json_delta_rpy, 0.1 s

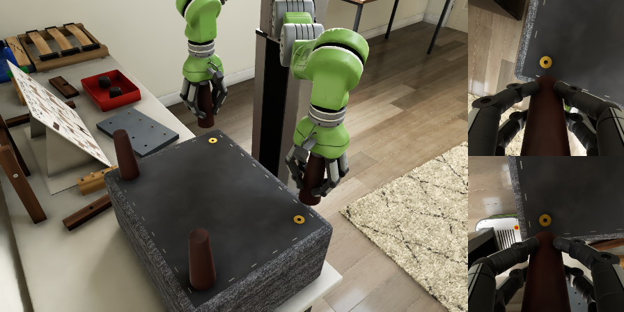R 411 265 274, 0 0 -100, 100 -6 0, 16, tips 19 -15 146, 18 16 146, -18 18 146, -18 -18 146. L 376 616 272, 0 0 -100, 28 -96 0, 17, tips 19 16 146, 18 -16 146, -18 -17 146, -18 18 145. Base. Camera 785 931 744, -44 -63 -64, -82 57 0

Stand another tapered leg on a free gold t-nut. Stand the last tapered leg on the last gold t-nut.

{"right": {"position": {"x": 1.0, "y": 9.4, "z": -3.1}, "rotation": {"roll": 0.0, "pitch": 0.0, "yaw": 1.2}, "grip": 0.01}, "left": {"position": {"x": 9.7, "y": 3.5, "z": -1.9}, "rotation": {"roll": -0.1, "pitch": 0.0, "yaw": -2.8}, "grip": 0.01}}
